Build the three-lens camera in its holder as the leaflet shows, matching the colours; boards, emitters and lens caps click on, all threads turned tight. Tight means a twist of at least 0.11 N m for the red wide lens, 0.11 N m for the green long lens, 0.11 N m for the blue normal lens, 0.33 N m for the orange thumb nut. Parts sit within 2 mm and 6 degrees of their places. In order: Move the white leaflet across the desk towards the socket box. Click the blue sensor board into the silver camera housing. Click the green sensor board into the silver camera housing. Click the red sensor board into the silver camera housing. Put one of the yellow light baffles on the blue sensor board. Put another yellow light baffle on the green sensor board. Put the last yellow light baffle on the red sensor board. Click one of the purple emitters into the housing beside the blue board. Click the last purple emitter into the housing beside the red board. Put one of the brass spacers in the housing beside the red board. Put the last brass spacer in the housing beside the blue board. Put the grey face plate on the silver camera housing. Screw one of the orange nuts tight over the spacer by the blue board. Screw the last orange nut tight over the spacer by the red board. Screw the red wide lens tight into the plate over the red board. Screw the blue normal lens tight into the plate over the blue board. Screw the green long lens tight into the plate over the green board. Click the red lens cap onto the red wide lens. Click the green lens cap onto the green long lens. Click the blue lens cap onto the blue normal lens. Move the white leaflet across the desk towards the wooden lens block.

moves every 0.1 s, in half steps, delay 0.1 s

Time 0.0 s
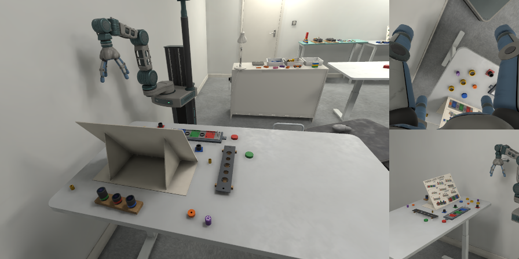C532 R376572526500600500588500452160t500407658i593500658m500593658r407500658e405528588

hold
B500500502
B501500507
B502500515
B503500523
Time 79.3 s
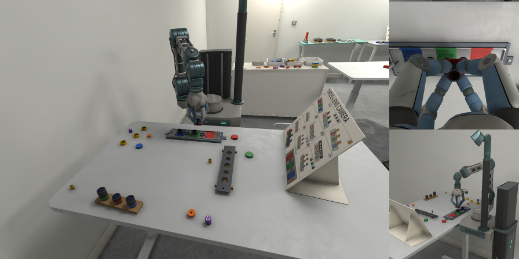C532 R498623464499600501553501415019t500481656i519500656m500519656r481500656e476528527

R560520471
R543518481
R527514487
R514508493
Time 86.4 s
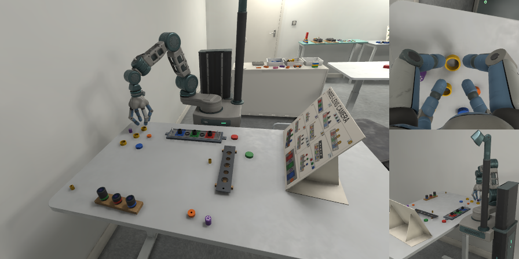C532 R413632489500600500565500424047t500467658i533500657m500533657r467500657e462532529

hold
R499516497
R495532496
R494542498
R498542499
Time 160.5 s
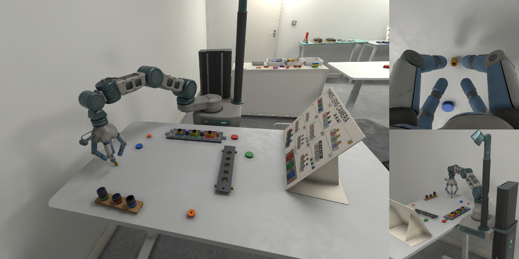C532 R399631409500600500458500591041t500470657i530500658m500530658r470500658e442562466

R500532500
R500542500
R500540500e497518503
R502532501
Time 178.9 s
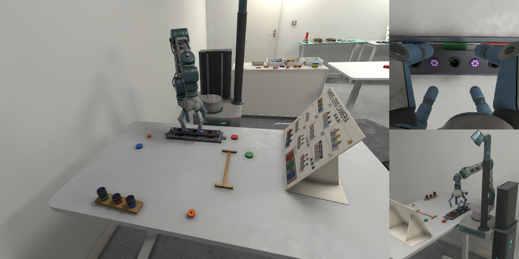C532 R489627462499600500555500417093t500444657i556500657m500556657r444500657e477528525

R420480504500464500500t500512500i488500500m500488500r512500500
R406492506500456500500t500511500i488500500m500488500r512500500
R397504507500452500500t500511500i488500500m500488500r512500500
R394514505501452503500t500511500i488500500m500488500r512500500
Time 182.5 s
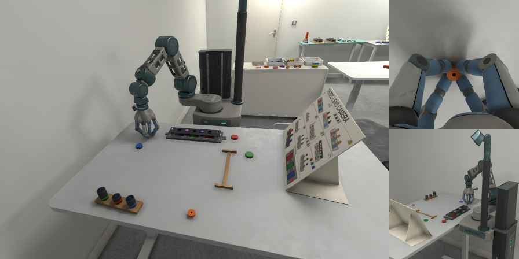C532 R425641466500600500600500503019t500481656i519500655m500519655r481500656e460535514

R542450504500474500500
R569450507500456500500
R588454508501442498500
R592458508501438498500
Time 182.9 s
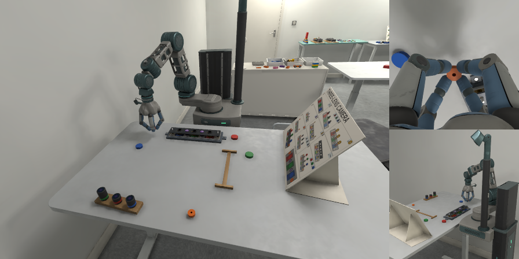C532 R436631467499600499596501526019t500481656i519500655m500519656r481500656e467531521

R588462507501440498500
R578468506501448498500
R562474507501458498500
R545482506503470499500
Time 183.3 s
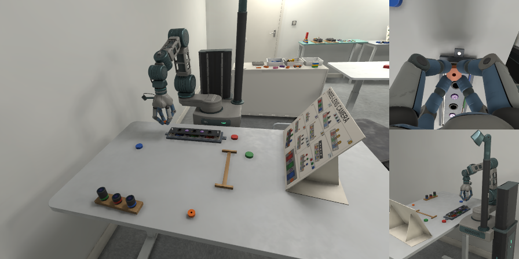C532 R453623469500600499578501563019t500481656i519500655m500519656r481500656e475528531

R530488502501480498500
R517494501501488498500
hold
hold
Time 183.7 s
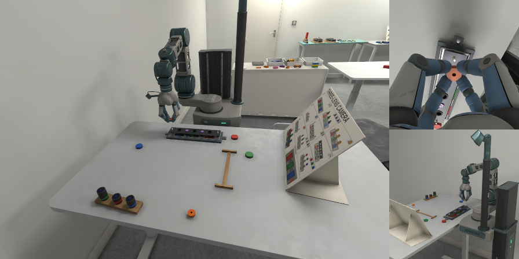C532 R459621470500600500568500573019t500481656i519500655m500519656r481500656e477528534

hold
R500506500500494500500
R500516500500488500500
R500524500500480500500
R498530499500476500500
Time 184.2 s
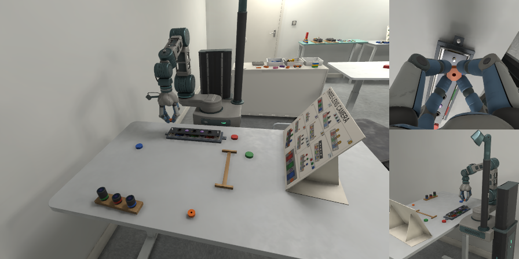C532 R459622470500600500565500576019t500481656i519500655m500519656r481500656e477528533

R498530499500476500500
R500526500500478500500
R502522501500486500500
R500520500500492500500
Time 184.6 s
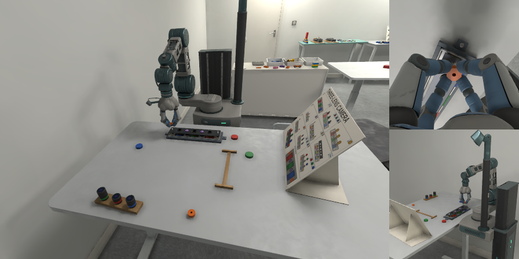C532 R459628469500600500551500586019t500481656i519500655m500519656r481500656e476528530

R500516500
R500512500
R500508500
R500502500497500501500
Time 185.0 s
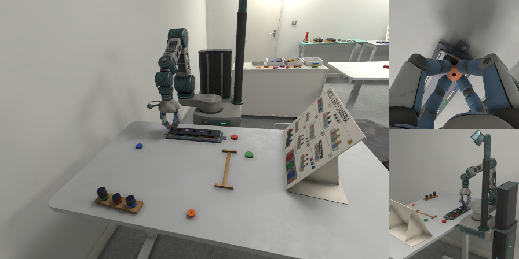C532 R459632469500600500548499588019t500481656i519500655m500519656r481500656e475528528

hold
hold
R500504500
R500508500500504500500
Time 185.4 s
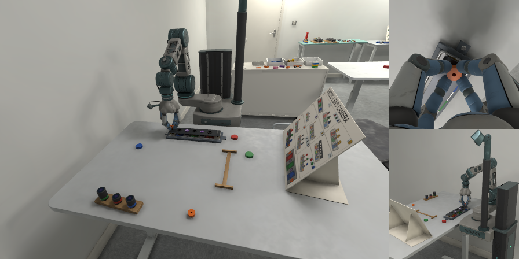C532 R459632469500600499548501588019t500481656i519500655m500519656r481500656e475528529

R500506500500524500500
R500502500500548500500
R499500497500576500500
R499500497500598500500
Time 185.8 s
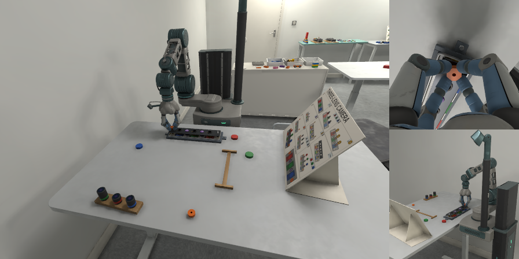C532 R459633470500600499563501578019t500481656i519500655m500519656r481500656e475528528

R500500500500606500500
R500500500500608500500
R500502500501608498500
R500500500501610498500
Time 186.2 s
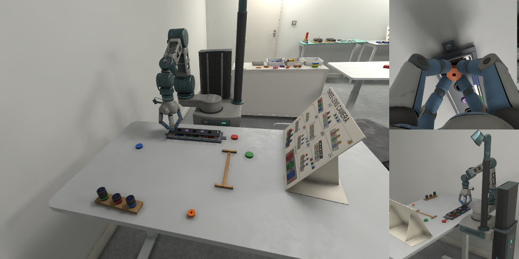C532 R459633469499600500600501504019t500481656i519500655m500519656r481500656e475528528

R500500500500610500500e499504502
R500502500500608500500
R500500500500608500500
R498500499500608500500
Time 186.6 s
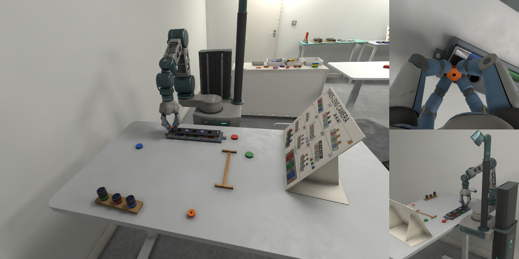C532 R459633470499600500578500438019t500481656i519500655m500519656r481500656e475529528

R500500500500608500500
R500500500498608499500
R500502500498610499500
R500500500500610500500
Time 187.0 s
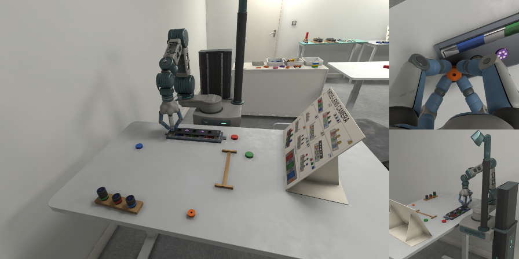C532 R459633469500600500500500400019t500481656i519500656m500519656r481500656e475529528

R500500500501608498500
R500502500500608500500
R500500500500608500500
R500500500500608500500
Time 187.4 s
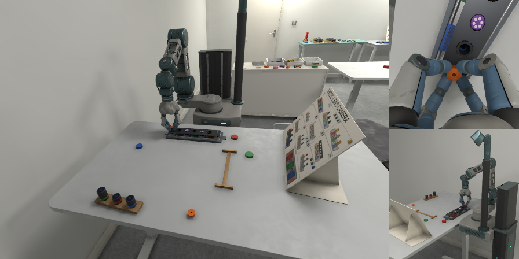C532 R459634469500600500435500424019t500481656i519500656m500519656r481500656e475528527

R500502500498608499500
R500500500498610499500
R500500500500610500500e498504504
R500502500500608500500
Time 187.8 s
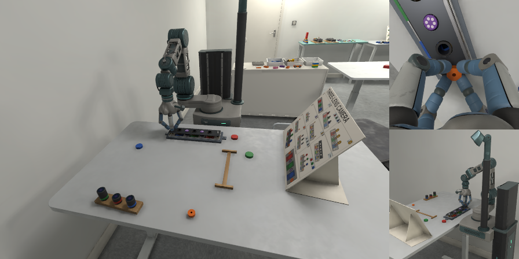C532 R459634469500600500400500494019t500481656i519500656m500519656r481500656e475528527

R500500500500608500500
R501500498500608500500
R501500498500608500500
R500500500500608500500
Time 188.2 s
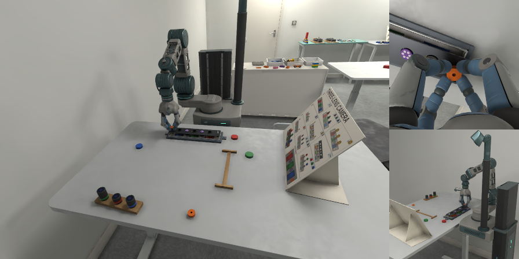C532 R459634469500600500434500575019t500481656i519500656m500519656r481500656e475529528

R500502500500608500500
R500500500500602500500
R500500500500564500500
R501500498500524500500i482501490r519501490
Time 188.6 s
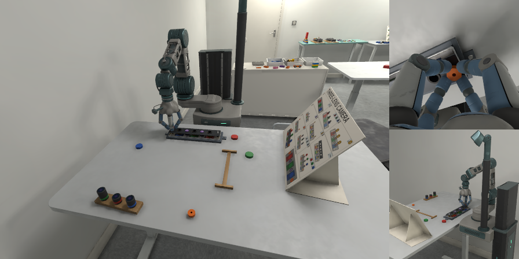C532 R459634469501600500502500600019t500481656i519500656m500519656r481500656e475529528

hold
hold
R500500500500496500500t500509496i486501493m500486493r515501493
R500500500500490500500t500503499i495500498m500495498r505500498
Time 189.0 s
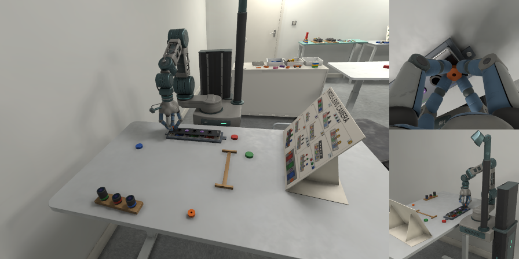C532 R459634469501600500507500600019t500481656i519500656m500519656r481500656e475529528

R500498500500474500500t500499500i501500500m500501500r499500500
R500498500500456500500t500497500i503500500m500503500r497500500
R500500500500430500500t500495500i505500500m500505500r495500500
R500500500500406500500t500493500i507500500m500507500r494500500
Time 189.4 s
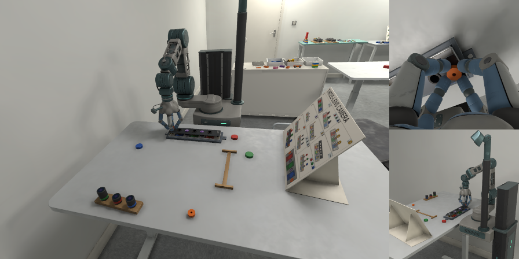C532 R459633469501600500482500598025t500478656i522500656m500522656r478500656e475529528

R500500500500394500500t500494501i506500501m500506501r494500501
R500500500500390500500
R500500500500390500500
R500500500500390500500
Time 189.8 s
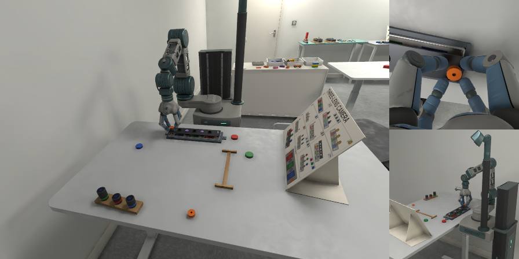C532 R459633469501600500418501557037t500472657i528500657m500528657r472500657e475529527

R500500500500392500500
R500500500500392500500
R500500500500392500500
R500500500500390500500
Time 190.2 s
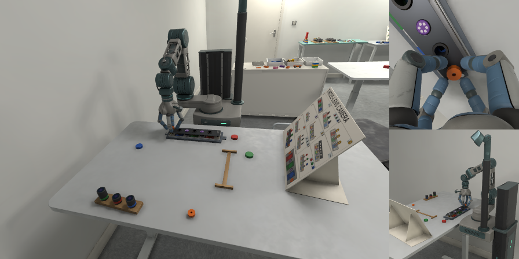C532 R459633469501600500401501490038t500472657i528500657m500528657r472500657e475529527

R500500500500390500500
R500500500500392500500
R500500500500392500500
R500500500499392502500
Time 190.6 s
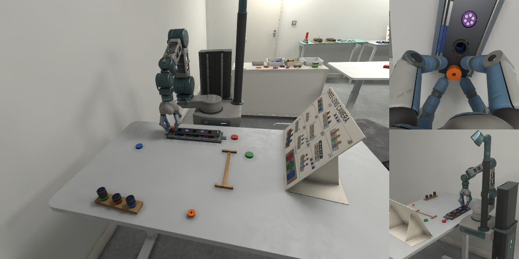C532 R459633469500600500447500415038t500472657i528500657m500528657r472500657e475529528

R500500500499392502500
R500500500502390501500
R501500498502390501500
R501500498500392500500
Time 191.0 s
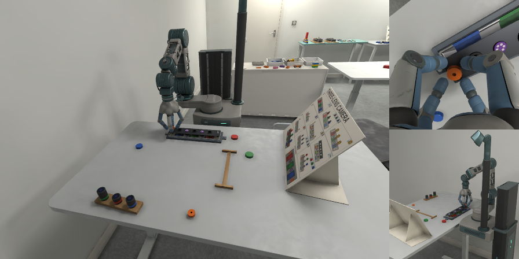C532 R459633470500600500515500401038t500472657i528500657m500528657r472500657e475529528

R500500500500392500500
R499500502500392500500
R500500500500392500500
R500500500500390500500
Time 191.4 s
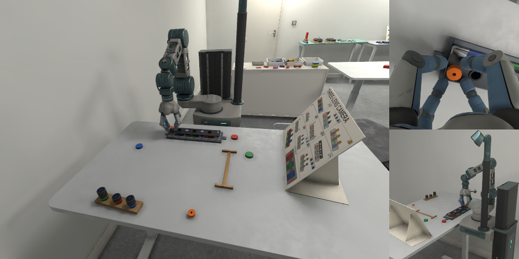C532 R459633469500600500587500451038t500472657i528500657m500528657r472500657e475529528

R500500500499390502500
R500500500499392502500
R500498500500392500500
R500498500500392500500
